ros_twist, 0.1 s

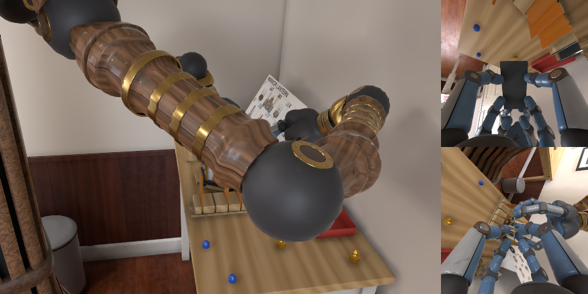R 488 -304 270, -18 75 -64, 59 60 54, 30, tips 0 -25 179, 24 0 179, 0 25 179, -24 0 179. L 469 -228 223, 15 -62 -77, 57 69 -44, 65, tips 0 42 177, 42 -4 177, 3 -42 177, -42 4 177. Camera -122 -893 694, 55 71 -44, 80 -60 3

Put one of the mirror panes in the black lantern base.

right_twist: {linear: {x: -0.014, y: 0.044, z: -0.037}, angular: {x: 0.00, y: 0.00, z: 0.00}}
right_gripper: {position: 0.030}
right_thumb: {thumb_x: 0.000, thumb_y: 0.000, thumb_z: 0.000}
right_index: {index_x: 0.000, index_y: 0.000, index_z: 0.000}
right_middle: {middle_x: 0.000, middle_y: 0.000, middle_z: 0.000}
right_ring: {ring_x: 0.000, ring_y: 0.000, ring_z: 0.000}
left_twist: {linear: {x: 0.000, y: 0.000, z: 0.000}, angular: {x: 0.00, y: 0.00, z: 0.00}}
left_gripper: {position: 0.050}
left_thumb: {thumb_x: 0.000, thumb_y: 0.000, thumb_z: 0.000}
left_index: {index_x: 0.000, index_y: 0.000, index_z: 0.000}
left_middle: {middle_x: 0.000, middle_y: 0.000, middle_z: 0.000}
left_ring: {ring_x: 0.000, ring_y: 0.000, ring_z: 0.000}
